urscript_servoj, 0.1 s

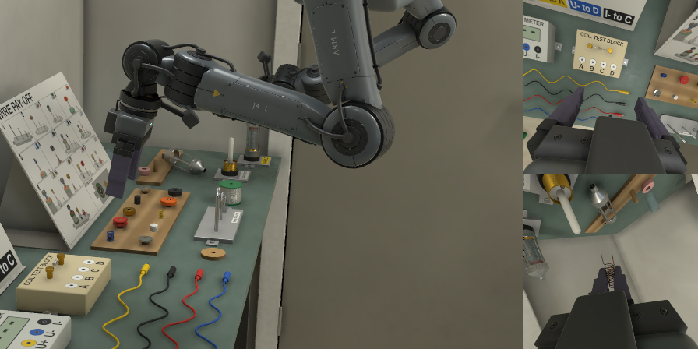R joints -34 43 -17 111 41 -23 -127, 393 -444 186, 85 -34 -40, 45 86 23, 15. L joints -25 5 -2 130 3 -94 16, 323 261 195, 19 5 -98, 25 -97 0, 94. Torso joints 561. Base. Camera -297 1542 641, 27 -92 -29, -95 -30 6
servoj([-0.5994, 0.7510, -0.2906, 1.9362, 0.7109, -0.4078, -2.2079]) # right
rq_move(215) # right
servoj([-0.4308, 0.0960, -0.0396, 2.2744, 0.0603, -1.6492, 0.2714]) # left
rq_move(0) # left
set_torso([0.561])
set_base([0.000, 0.000, 0.0000])

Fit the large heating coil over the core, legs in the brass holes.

servoj([-0.5830, 0.6664, -0.3738, 1.7516, 0.9137, -0.0535, -2.3523]) # right
rq_move(231) # right
servoj([-0.4302, 0.0972, -0.0402, 2.2748, 0.0603, -1.6499, 0.2726]) # left
set_base([0.000, 0.000, -0.0001])
